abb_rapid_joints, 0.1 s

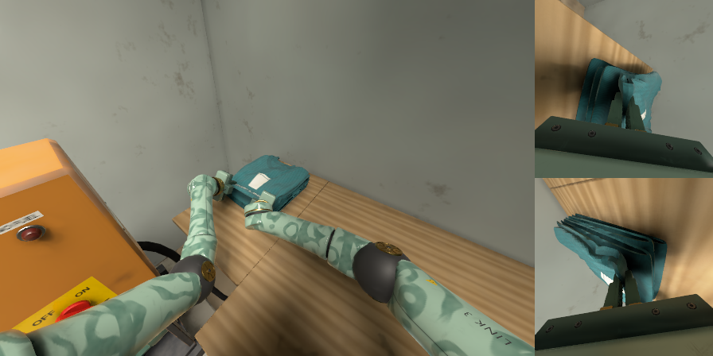R joints 69 -11 -88 54 27 -71 35, 636 108 85, 81 8 -58, -57 35 -75, 6. L joints 48 -12 35 65 25 -62 -132, 724 267 83, 80 -18 -57, 51 -29 81, 7. Torso joints 319. Base. Head 10 38. Camera 159 15 588, 78 14 -62, 17 -99 0
T_ROB_R: MoveAbsJ [68.7,-10.6,-88.0,54.1,27.0,-71.4,35.0], vmax, fine, tool0;
T_ROB_R: g_MoveTo 6.4;
T_ROB_L: MoveAbsJ [48.4,-11.8,34.7,65.3,25.3,-62.4,-132.2], vmax, fine, tool0;
T_ROB_L: g_MoveTo 7.4;
Set_torso [318.9];
Set_base [0.0,0.0,0.0];
Set_head [9.9,38.0];

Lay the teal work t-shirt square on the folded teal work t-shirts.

T_ROB_R: MoveAbsJ [67.9,-13.1,-88.7,51.4,25.4,-74.2,36.5], vmax, fine, tool0;
T_ROB_R: g_MoveTo 0.0;
T_ROB_L: MoveAbsJ [47.2,-11.4,34.8,65.8,27.6,-60.8,-134.1], vmax, fine, tool0;
T_ROB_L: g_MoveTo 4.0;
Set_base [0.0,0.1,0.0];
